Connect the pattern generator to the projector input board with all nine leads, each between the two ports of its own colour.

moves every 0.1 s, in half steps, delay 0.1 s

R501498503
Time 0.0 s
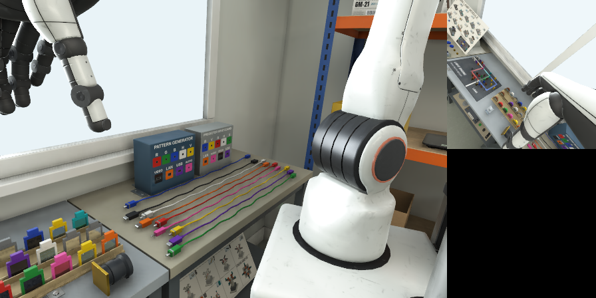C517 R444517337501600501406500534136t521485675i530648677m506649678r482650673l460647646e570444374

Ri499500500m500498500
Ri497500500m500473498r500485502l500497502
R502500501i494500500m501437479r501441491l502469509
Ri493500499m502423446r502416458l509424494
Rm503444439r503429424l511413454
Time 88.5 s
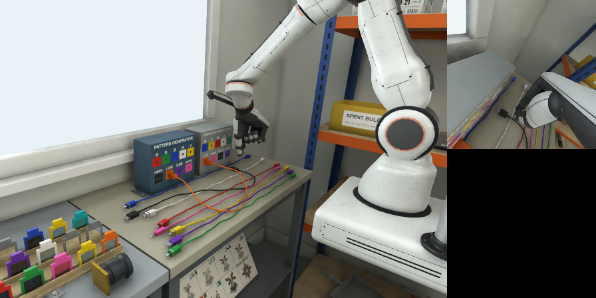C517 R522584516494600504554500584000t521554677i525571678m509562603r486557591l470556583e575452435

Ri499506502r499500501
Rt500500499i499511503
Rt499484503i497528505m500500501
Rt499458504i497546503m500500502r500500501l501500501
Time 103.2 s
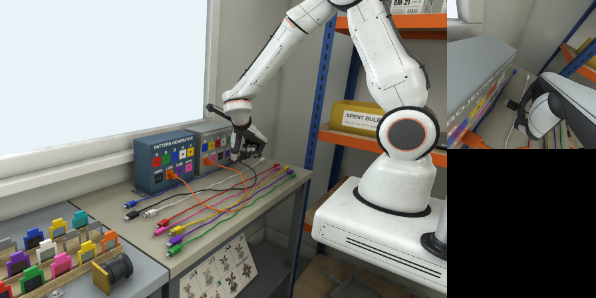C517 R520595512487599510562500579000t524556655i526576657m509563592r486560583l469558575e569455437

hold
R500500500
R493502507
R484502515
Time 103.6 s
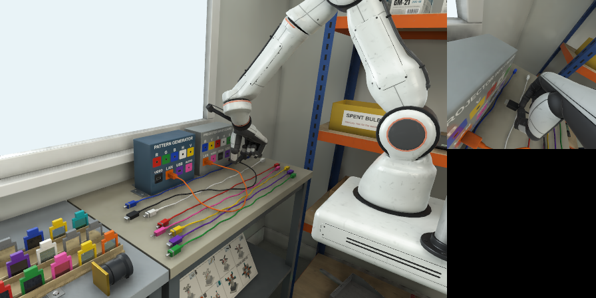C517 R520595512488599510562500579000t524556655i526576657m509563594r486559584l470557576e569455437

R479502522
R479502522
R485502516
R490500510
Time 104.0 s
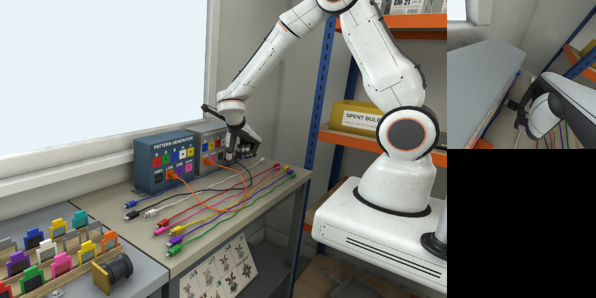C517 R515597517488599509562500579000t524556655i526576657m509563594r486559584l470557576e566458440

R493498507
R494498505
R494498505
R494498505i501496498
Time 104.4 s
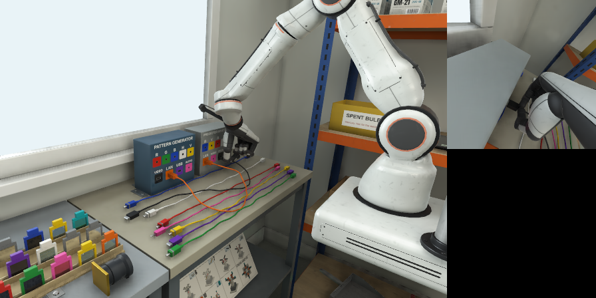C517 R514597518488599509562500579000t524556655i526576657m509563594r486559584l470557576e564459441

R493496504t502504498i501496497m500500499r500500499l500501499
Ri501495497m500500498r500501498l500501498
Rt502505498m500501497r500501497
R494498505t502506497i501494497m500501497r499501497l500501498
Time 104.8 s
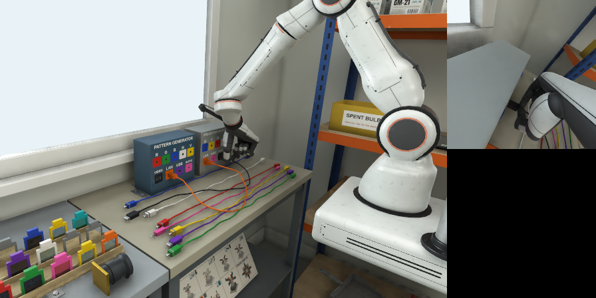C517 R514597518488599510562500578000t524556655i526576657m509563592r486560582l469558574e564460441

Rm500501497l500501498
hold
R494498503r500501499
R501498499
R512498492
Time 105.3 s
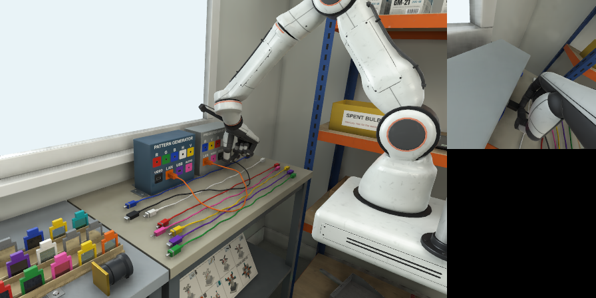C517 R514597518488599510562500578000t524556655i526576657m509564589r485561580l468559573e564460441

R523498481
R529498476t501504498i501496498r500500499
R528498480t501503499i501497499m500500501r500500501l501499501
R520498487m500499503r500499502l501499502
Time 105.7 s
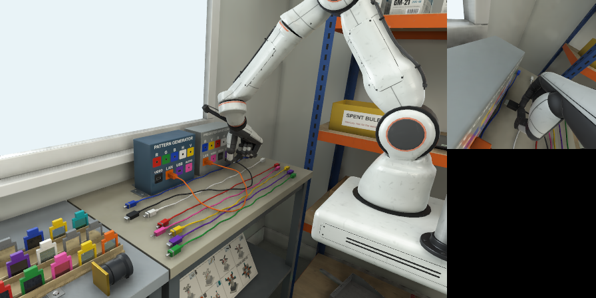C517 R517597515487599510562500579000t524556655i526576657m509564589r486561580l468559572e567457439

R512498492i500497498m500499504r500499503l501499503
Rm500499504r500499503
hold
hold
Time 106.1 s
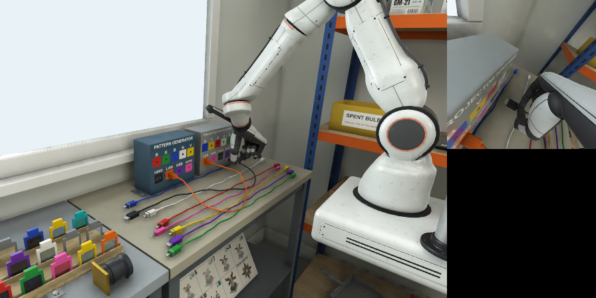C517 R520596513487599510562500579000t525556655i526576657m509563593r486560583l469558575e568456438

hold
R491496505500498500500m500500501l501499501
R481494512500496500500
R475492515500494500500
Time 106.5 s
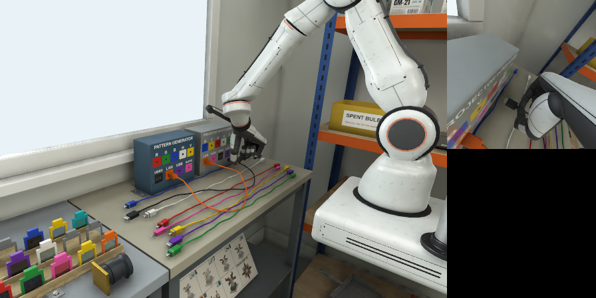C517 R519596513487599509561500579000t525556655i526576656m509562594r486560584l469558576e568456438

R478492515500494500500
R484494512
R491496508
R493496504
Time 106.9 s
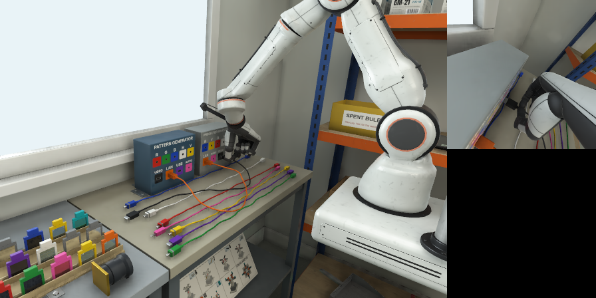C517 R514595517488599509559500581000t525556655i526576656m509562594r486560584l469557576e566458440

R493496504t500503498
R493498507m500500499l500501500
R493498507t501504497i501496498m500501498r500500498l500501499
R491498505501498501500t501505498i501495498m500501497r500501497l500501498
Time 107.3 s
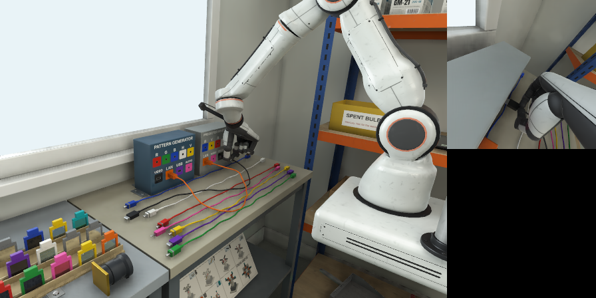C517 R513595517488599509559500581000t524556655i526576656m509562594r486560584l469558576e565458440

Rt502506497m500501497r500501497l500501497
Ri501494497m500501497r500501497
hold
Rl501501499
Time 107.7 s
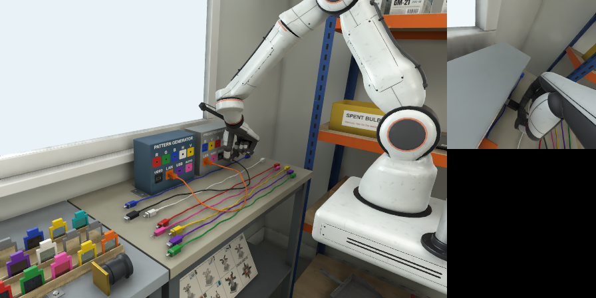C517 R513595517487599509559500581000t523556655i526576657m509564591r486561581l469559573e565458440

Rm500500499
R494498505
R501498499
R510498490
R523498481
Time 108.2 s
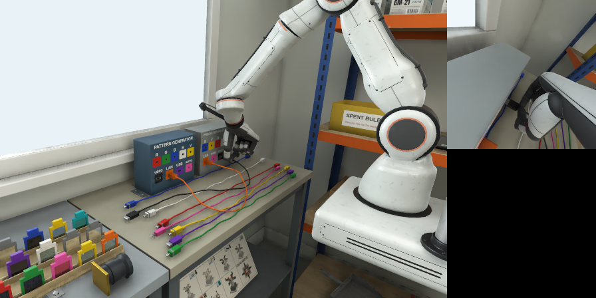C517 R513595517487599510558500581000t524556655i526576656m509564589r486561580l469560572e566458440

R532498476t500505498i501496498
R529498478t500503499i501497499m500499502r499500501l500499501
R520498484m500499503r500499502l501499502
Ri500497499m500499504r500499503l501498503
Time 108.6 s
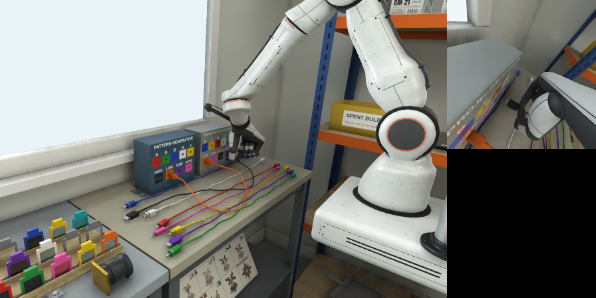C517 R518595513487599510558500581000t524556655i527576657m509564589r486561580l469559573e569455438

Rm500499503r500499503
hold
hold
R503512503497502497500
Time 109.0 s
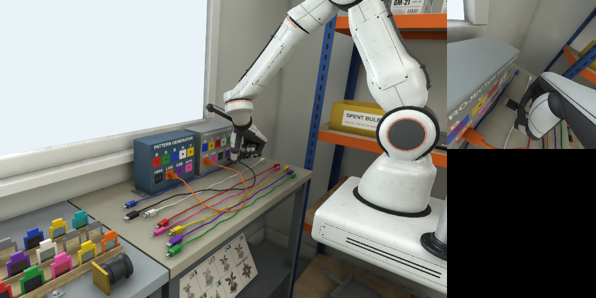C517 R519595512487599509558500581000t524556655i526576657m509562593r486559584l469557575e570455437

R500526506496502493500
R500536508495502491500
R500538508493502493500m500500502l501500501
R501530507496500496500t500503498i501497498
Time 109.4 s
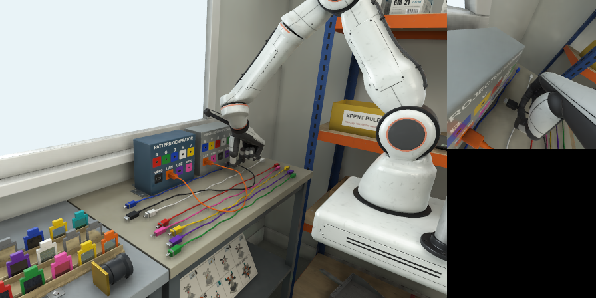C517 R520600513492599507559500581000t524556655i526576657m509562593r486559584l469557576e565458440

R500520503499500499500m500500501
R501512501
R501510501500500500500i500497499
R501510499
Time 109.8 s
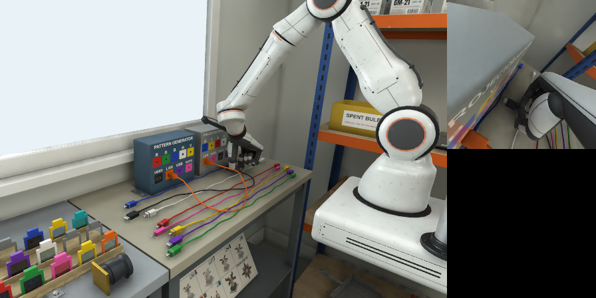C517 R519606514494600504559500580000t524556655i527575656m510562595r486559584l470557576e561462444

R501510499t501503499
hold
Rt501504499m500501499l500500499
Ri501497498m500501498r500501498l500501498
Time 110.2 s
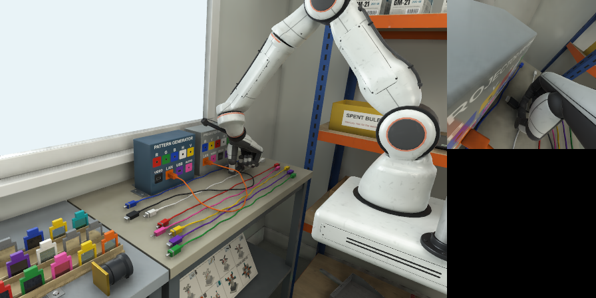C517 R519607514494600504559500580000t524556654i527575656m510562595r486559584l470557576e561463444

Rt501505498i501496498m500501497r500501497
Rt501506498i501495498m500501497r500501497l500501498
Rm500501497r500501497l500501498
R501498499
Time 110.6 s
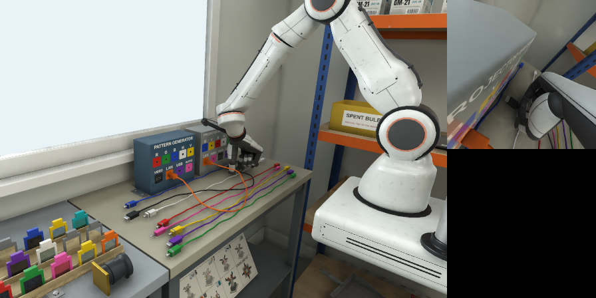C517 R519607514494600504559500580000t524557654i527575656m510564591r486560581l469559574e561463444

Rm500500498
Rt501506497
hold
R501498499
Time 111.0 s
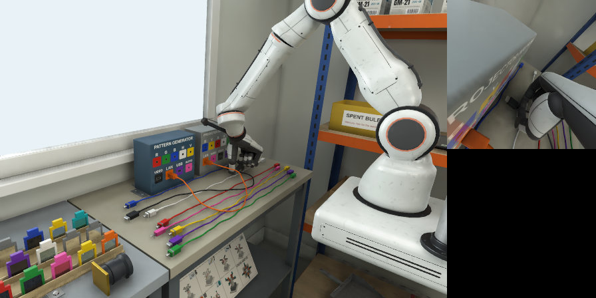C517 R519607514494600504559500580000t524557655i527575656m510564589r486561580l469559573e561462444

hold
hold
hold
hold
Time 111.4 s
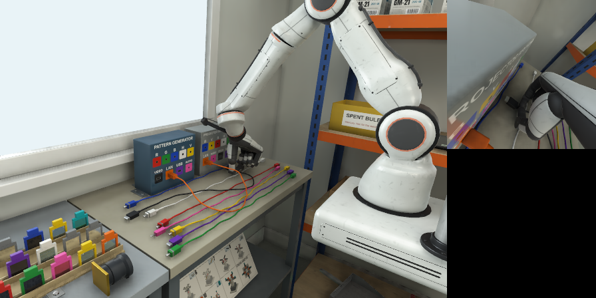C517 R519607514494600504559500580000t524557655i527575656m510564589r486561580l469559573e561462444

Rt501504498i500496498m500500502r499500501l500500501
Rt501498499i500503499m499499508r500499502l501499502
Rt501492500i499509500m499498513r500497509l501498506
Rt500491500i498511500m499499508r500498507l501498507
Ri499508501m500500503r500499505l501498505
Rm500500503r500500503l500500502
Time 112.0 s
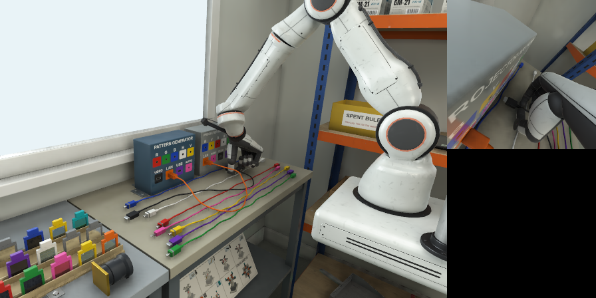C517 R519607514494600504559500580000t525551654i526583656m509562600r486558587l469557578e561462444

Rm500500503r500500503l500500502
Rm500500503r500500503l500500502
Rm500500503r500500503l501500502
Rm500500503l501500502
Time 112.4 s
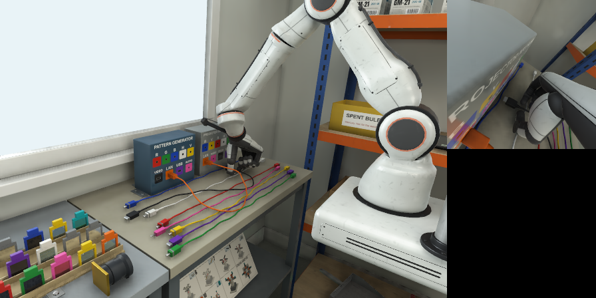C517 R519607514494600504559500580005t524548654i525586657m509562603r486558591l469556582e561462444

Rr500499502
Rl500499502
Rr500499501
R501500501500498500500l501499501
R498502504501496501500
R496502504501494501500
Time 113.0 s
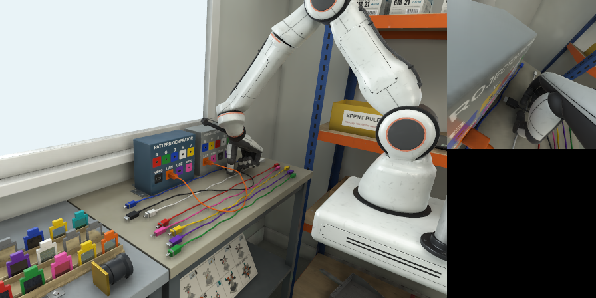C517 R519607514494600504558500581005t524548654i526586656m509562605r486557594l470555585e561462444

R494502503501492501500i499499500
R494502503503492503500
R497504503
R499504501501498501500t501499501i500500501
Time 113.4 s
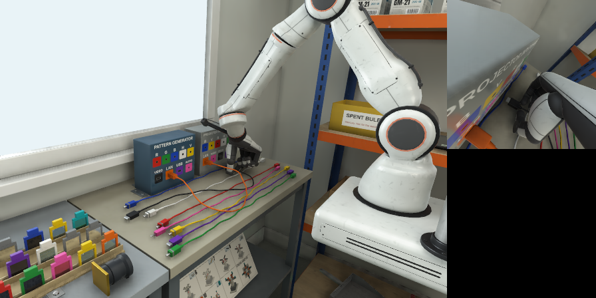C517 R518607515492600506554500584004t524548654i525586656m509562605r486557594l470555585e561462444

R500504500500498500500
R500504500
hold
Ri499501501
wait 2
Rt500504501i500496501
hold
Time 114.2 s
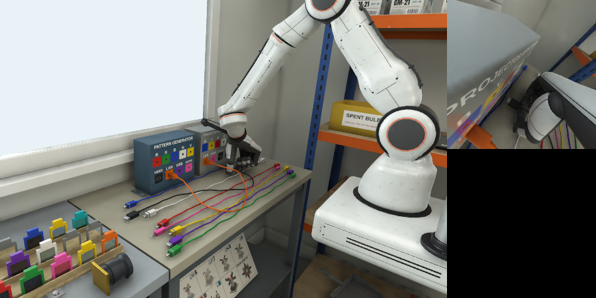C517 R518607515492600506554499584004t524548654i525585656m509562605r486557594l470555585e561462444

Ri500495500
Rt500503500i500495500
Rt500503500
Ri500496500
